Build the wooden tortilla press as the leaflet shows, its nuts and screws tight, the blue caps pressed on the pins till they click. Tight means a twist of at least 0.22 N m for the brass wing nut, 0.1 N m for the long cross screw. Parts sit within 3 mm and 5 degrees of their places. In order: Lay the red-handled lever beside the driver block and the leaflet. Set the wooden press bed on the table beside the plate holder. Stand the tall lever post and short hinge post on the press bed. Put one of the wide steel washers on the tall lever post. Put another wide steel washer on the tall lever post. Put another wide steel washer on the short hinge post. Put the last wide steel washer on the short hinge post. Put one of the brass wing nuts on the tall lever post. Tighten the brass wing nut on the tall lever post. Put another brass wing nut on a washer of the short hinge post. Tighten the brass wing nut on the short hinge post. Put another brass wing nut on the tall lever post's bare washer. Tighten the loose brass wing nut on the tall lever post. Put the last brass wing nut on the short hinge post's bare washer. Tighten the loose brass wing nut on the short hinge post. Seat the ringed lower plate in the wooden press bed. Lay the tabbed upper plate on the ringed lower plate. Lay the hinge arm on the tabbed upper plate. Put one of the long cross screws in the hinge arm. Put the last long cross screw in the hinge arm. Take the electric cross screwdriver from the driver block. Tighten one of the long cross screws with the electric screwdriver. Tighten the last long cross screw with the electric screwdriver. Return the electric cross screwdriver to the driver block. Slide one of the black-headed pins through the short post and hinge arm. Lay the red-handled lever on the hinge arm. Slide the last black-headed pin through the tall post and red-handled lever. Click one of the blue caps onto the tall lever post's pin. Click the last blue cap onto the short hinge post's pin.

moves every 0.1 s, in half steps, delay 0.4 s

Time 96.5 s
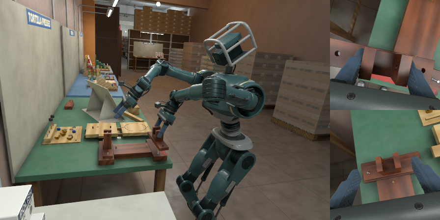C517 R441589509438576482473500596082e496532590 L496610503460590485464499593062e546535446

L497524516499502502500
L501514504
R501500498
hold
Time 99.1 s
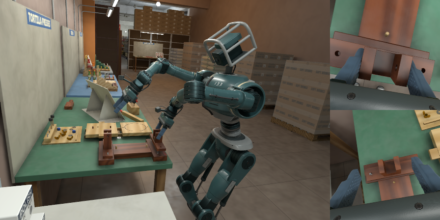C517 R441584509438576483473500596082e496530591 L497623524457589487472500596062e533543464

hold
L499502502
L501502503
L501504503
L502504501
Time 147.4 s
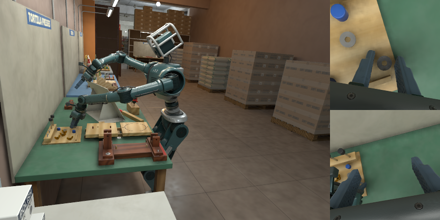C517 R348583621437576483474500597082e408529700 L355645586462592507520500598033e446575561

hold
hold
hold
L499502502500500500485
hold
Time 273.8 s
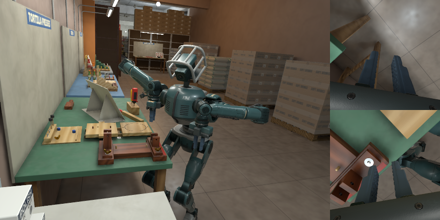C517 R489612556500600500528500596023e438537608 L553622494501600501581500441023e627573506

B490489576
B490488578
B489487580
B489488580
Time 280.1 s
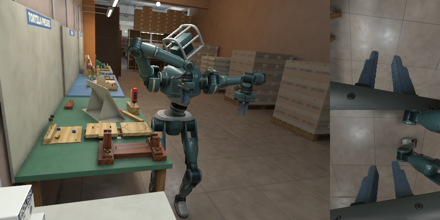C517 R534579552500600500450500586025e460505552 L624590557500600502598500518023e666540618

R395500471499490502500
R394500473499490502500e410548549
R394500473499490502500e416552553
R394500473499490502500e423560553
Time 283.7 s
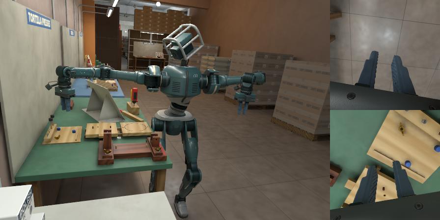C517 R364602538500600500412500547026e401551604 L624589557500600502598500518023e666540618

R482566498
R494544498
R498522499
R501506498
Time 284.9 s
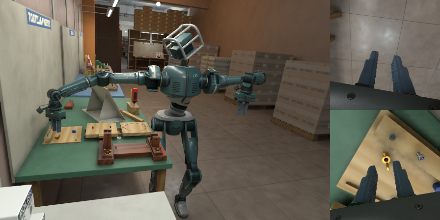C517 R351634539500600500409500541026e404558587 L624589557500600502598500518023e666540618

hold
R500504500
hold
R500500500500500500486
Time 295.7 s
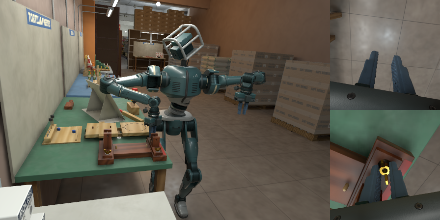C517 R491633544500600500559500581015e419562560 L624589557500600502598500518023e666539618

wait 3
R501502498
hold
hold
R500504500
R499506502
R499508502
R500500500
R501500498
hold
hold
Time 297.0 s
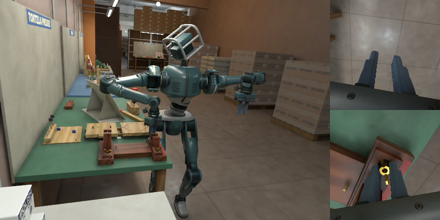C517 R491633544500600499559500581015e419562560 L624589557500600502598500518023e666539618

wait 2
R501502498500534500500
R501502498500566500500
R501502498500580500500
R501502498499582497500
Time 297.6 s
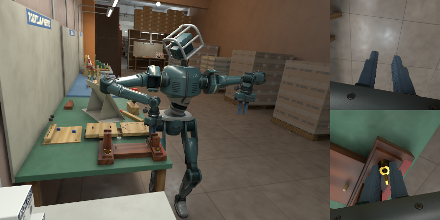C517 R491633544500600500559500581015e419562560 L624589557500600502598500518023e666539618

R501502498499584497500
R501502498500578500510
R501502498500548500506
hold
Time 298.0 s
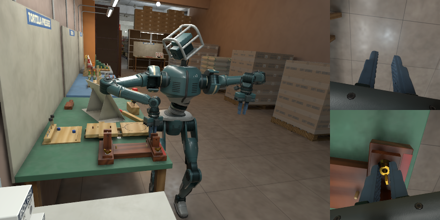C517 R491633544500600500584500554015e419563560 L624589557500600502598500518023e666539618

hold
R500498500500500500523
R497492501
R492484497
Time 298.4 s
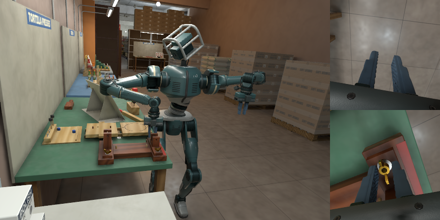C517 R491634543500600500600500505021e419564560 L624589557500600502598500518023e666539618

R481488481
R472496466
R479500473
hold
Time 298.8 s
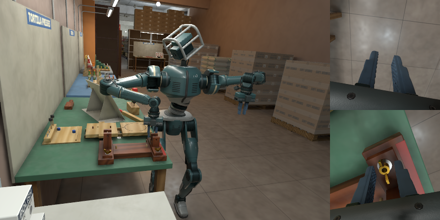C517 R491633544500600500600500504035e418564560 L624589557500600502598500518023e666539618

hold
R498500499
R497500498
R482500495
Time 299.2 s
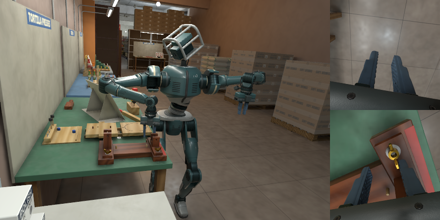C517 R486631539500600500600500504044e416563563 L624589557500600502598500518023e666539618

R467498496500502500500
R463498517
R471500541
R492502557500500500500
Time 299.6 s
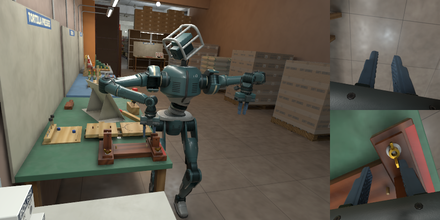C517 R486631538500600500600500505044e416563563 L624589557500600502598500518023e666539618

R511502557
R529502540e513502480
R537500512
R538500481
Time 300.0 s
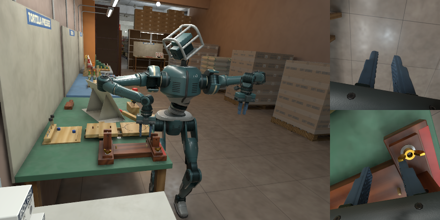C517 R480631541500600499600500503044e411561570 L624589557500600502598500518023e666539618

R530500457
R510500443
R489498439
R472500458
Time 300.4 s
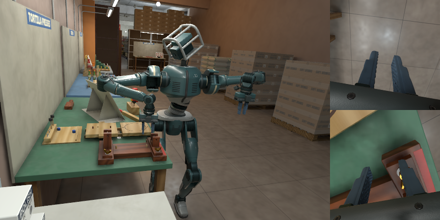C517 R484631549500600499600500503044e413562568 L624589557500600502598500518023e666539618

R461500490
R463500521
R472502544
R492502557
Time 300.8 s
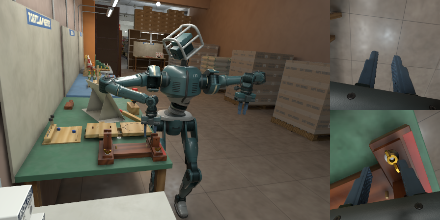C517 R487631539500600500600500504044e416562563 L624590557500600502598500518023e666539618

R511502557
R529500540
R539500510
R539500480
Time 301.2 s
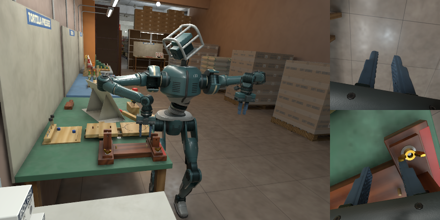C517 R480631542501600499600499503044e411561570 L624589557500600502598500518023e666539618

R531500456e528498456
R509500442e516492475
R489500439e503496495
R472500458
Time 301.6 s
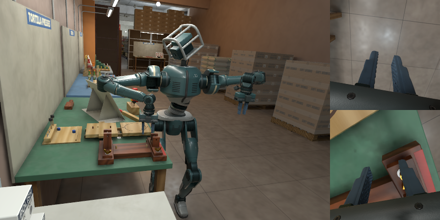C517 R484631549500600499600500503044e413562568 L624589557500600502598500518023e666539618

R461500490
R462500519
R472500544
R492502557
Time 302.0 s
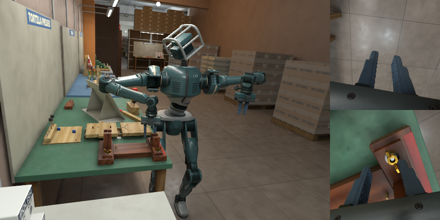C517 R487632539500600500600500504044e416562563 L624590557500600502598500518023e666539618

R510502559
R529502540
R539500510
R539500480
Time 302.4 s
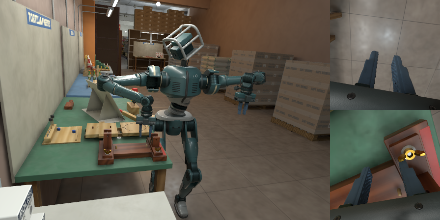C517 R480632541501600499600499503044e411561570 L624589557500600502598500518023e666539618

R530500457
R509500444
R488500440
R471500460
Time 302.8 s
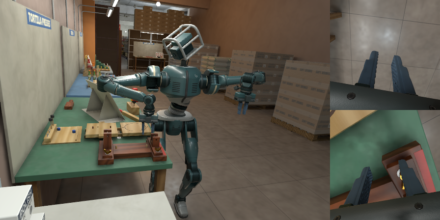C517 R485632549500600499600500503044e413562568 L624589557500600502598500518023e666539618

R461500487
R462500519
R473500542
R494502553
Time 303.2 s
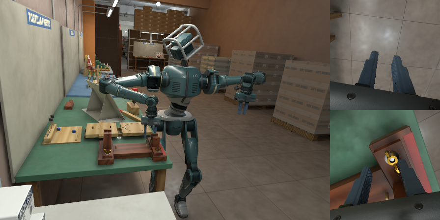C517 R487632539500600500600500504044e416563563 L624589557500600502598500518023e666539618

R511502554
R518500547
R519500533
R535500513e523506465
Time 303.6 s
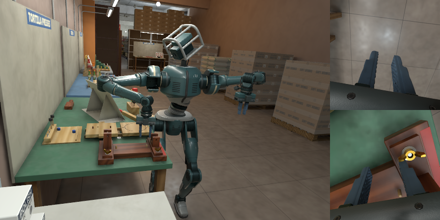C517 R480632541501600499600499503044e411561570 L624589557500600502598500518023e666539618

R549500493e535508444
R540500466e532502449
R519500451e522502469
R506498464
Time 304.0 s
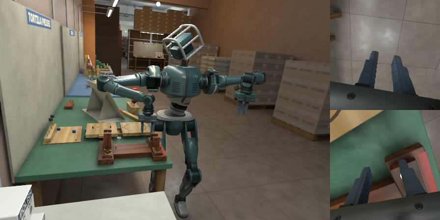C517 R483632551500600499600500503044e411562571 L624589557500600502598500518023e666539618

hold
hold
hold
R500510500500500500497
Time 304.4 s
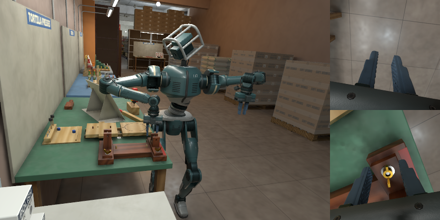C517 R491632545500600500600500503044e418563561 L624590557500600502598500518023e666539618

R501516498
hold
R501502498500500500460
R500500500
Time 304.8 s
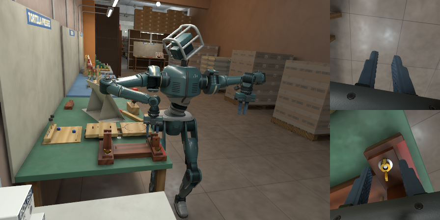C517 R491632544500600500600500504044e418563560 L624589557500600502598500518023e666539618

hold
hold
hold
hold
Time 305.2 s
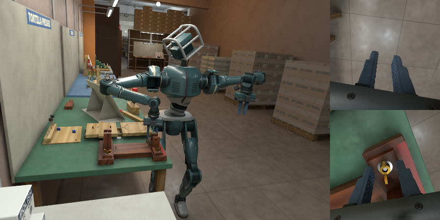C517 R491634543500600500600500504032e419564560 L624589557500600502598500518023e666539618

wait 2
R500500500500544500500
R500500500500588500500
R500500500501606498500
R500500500501608498500
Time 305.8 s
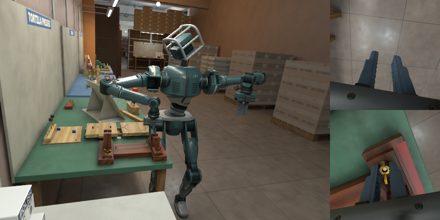C517 R491634543500600500600500504015e419564560 L624589557500600502598500518023e666539618

R500500500498608499500
R501500498498608499500e500500500
R501500498499608497500
R501500498499606497500
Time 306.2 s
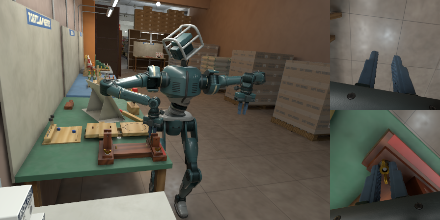C517 R491634543500600500589500454015e418565561 L624589557500600502598500518023e666539618

R501500498499610497500
R502500497500608500500
R502500497500608500500
R500500496498606499500e499502502
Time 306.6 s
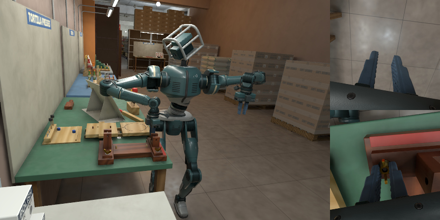C517 R491634544500600500530500405015e418566561 L624589557500600502598500518023e666539618

R500500496498608499500
R500500496498610499500
R500500496498612499500
R499500497498602499500
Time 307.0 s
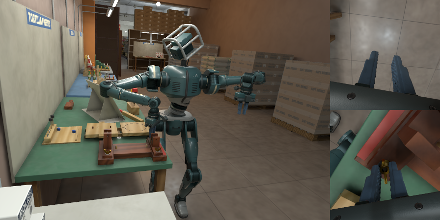C517 R491634544500600500452500412015e418568561 L624589557500600502598500518023e666539618

R498500499500564500500
hold
hold
R498500499500504500500
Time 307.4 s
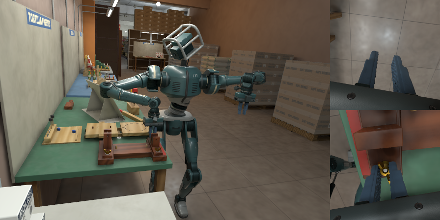C517 R491634543500600500404500473014e418569562 L624589557500600502598500518023e666539618

R498500499500504500510
R498500499500504500509
hold
hold
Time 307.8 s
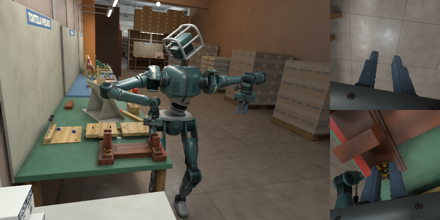C517 R491634543500600500400500500014e418570562 L624589557500600502598500518023e666539618

R502498501
R501490503
R499478502
R500462500
R500454500e498476496
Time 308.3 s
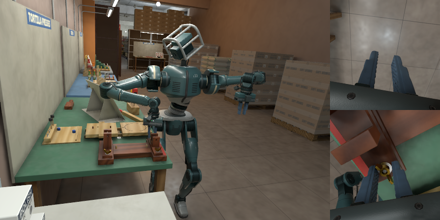C517 R491634543500600500400500501023e418570562 L624589557500600502598500518023e666539618

R500460500
R501470498500500500540
R508474491500500500540
R516472482500500500539
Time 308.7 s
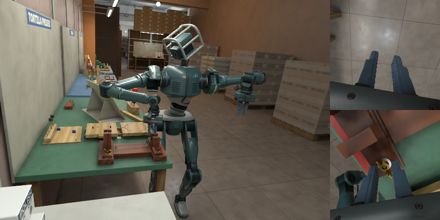C517 R491629543500600500400500502023e418569562 L624589557500600502598500518023e666539618

R527460465
R536446454
R542438449
R542440449
